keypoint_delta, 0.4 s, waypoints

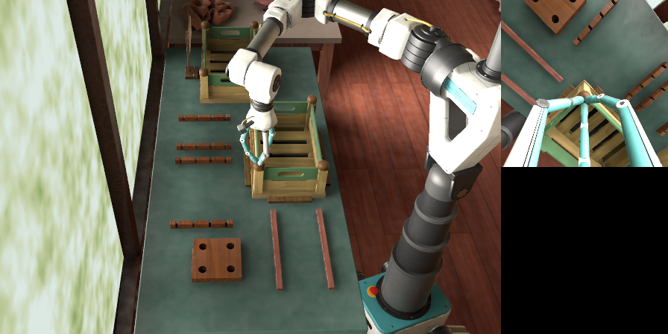R 53 1177 1211, -1 100 0, -30 0 95, 3, tips 0 -8 200, 7 3 200, -7 4 200. Base. Camera 1328, 2 71 71, 100 -2 0

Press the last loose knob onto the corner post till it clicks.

R500516502499500504501500496t500517493i479489490m520488490 B500500500
